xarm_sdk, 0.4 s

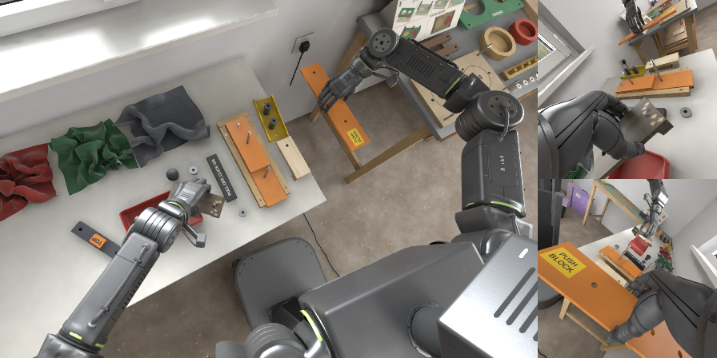R 544 -216 156, -9 -2 -100, -18 98 0, 64, tips 11 0 105, 17 77 106, 3 77 105, -10 76 102, -23 74 92. L 399 240 137, -3 -11 -99, -77 64 -5, 48, tips 13 -10 105, 18 -70 105, 4 -70 105, -10 -69 102, -23 -66 92. Base. Camera 244 231 866, 20 -23 -95, -36 -92 15
right.set_servo_cartesian([544.3, -216.0, 156.1, -180.0, -5.2, -169.9])
right.set_gripper_position(678)
right.move_thumb(11.4, -0.3, 105.1)
right.move_index(17.5, 76.6, 105.8)
right.move_middle(3.0, 76.6, 105.3)
right.move_ring(-10.3, 76.1, 102.0)
right.move_little(-23.3, 74.3, 92.0)
left.set_servo_cartesian([399.3, 239.5, 136.7, -177.4, -6.1, -130.2])
left.set_gripper_position(505)
left.move_thumb(13.0, -9.8, 104.6)
left.move_index(17.7, -70.5, 105.3)
left.move_middle(3.8, -70.2, 105.3)
left.move_ring(-10.3, -69.5, 102.0)
left.move_little(-22.9, -66.0, 91.7)
base.move(0.0, 0.0, 0.0)

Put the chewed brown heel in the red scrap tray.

right.set_servo_cartesian([544.3, -216.1, 156.6, -179.9, -5.2, -169.9])
right.set_gripper_position(519)
right.move_thumb(12.8, 35.7, 102.0)
right.move_index(17.1, 57.6, 105.3)
right.move_middle(3.4, 65.8, 104.2)
right.move_ring(-10.6, 70.9, 102.1)
right.move_little(-23.3, 74.3, 92.2)
left.set_servo_cartesian([406.6, 301.5, 110.3, -177.9, -8.8, -109.5])
left.set_gripper_position(347)
left.move_thumb(13.9, -46.9, 92.8)
left.move_index(17.3, -47.8, 101.2)
left.move_middle(3.4, -58.3, 103.1)
left.move_ring(-10.8, -64.0, 102.1)
left.move_little(-23.6, -66.4, 91.7)
base.move(0.0, -0.1, 0.0)
